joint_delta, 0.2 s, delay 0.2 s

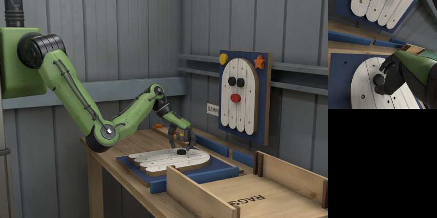R joints 12 32 108 -101 60, 484 -401 65, 0 0 -100, 48 -88 0, 43, tips 15 18 124, 24 76 126, 6 76 126, -10 40 66. Torso joints 739. Base. Camera -589 -1372 486, 70 69 -19, 70 -71 0

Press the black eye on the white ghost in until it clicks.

R491499480530499499t500500500i500500500m500500500r500500499 B500500500
